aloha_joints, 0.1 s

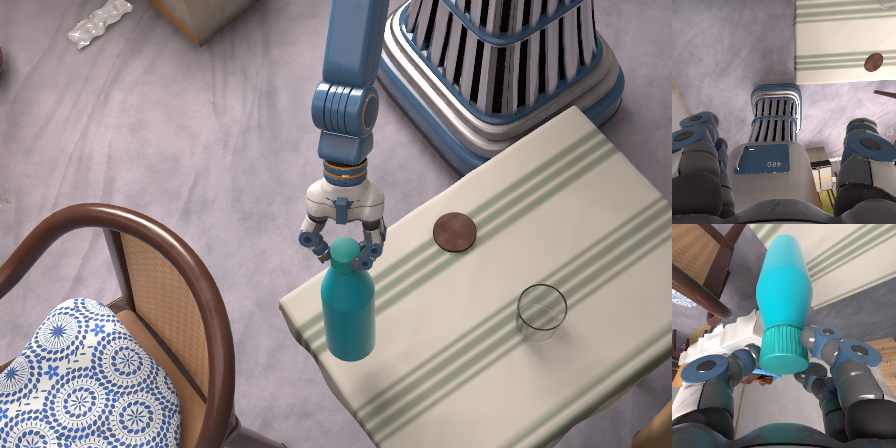R joints 49 54 -6 55 4 20 -108, 498 -727 334, 45 -38 -81, 64 77 0, 29, tips 0 -30 114, 22 23 116, -19 21 116. L joints -44 45 -14 92 -8 56 129, 439 -88 470, 0 0 -100, 0 -100 0, 115, tips 0 72 116, 15 -71 117, -15 -71 117. Torso joints 191. Camera 988 -956 1585, -39 18 -91, 56 82 -8
[-0.773, 0.792, -0.239, 1.598, -0.146, 0.969, 2.254, 1.00, 0.000, 0.072, 0.116, 0.015, -0.071, 0.117, -0.015, -0.071, 0.117, 0.847, 0.942, -0.110, 0.966, 0.072, 0.350, -1.889, 0.25, 0.000, -0.030, 0.114, 0.022, 0.023, 0.116, -0.019, 0.021, 0.116, 0.191]

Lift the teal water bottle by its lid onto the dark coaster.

[-0.773, 0.789, -0.239, 1.602, -0.146, 0.967, 2.253, 1.00, 0.000, 0.072, 0.116, 0.015, -0.071, 0.117, -0.015, -0.071, 0.117, 0.828, 0.899, -0.119, 1.064, 0.068, 0.293, -1.877, 0.12, 0.000, -0.011, 0.104, -0.001, 0.004, 0.103, -0.002, 0.005, 0.105, 0.191]
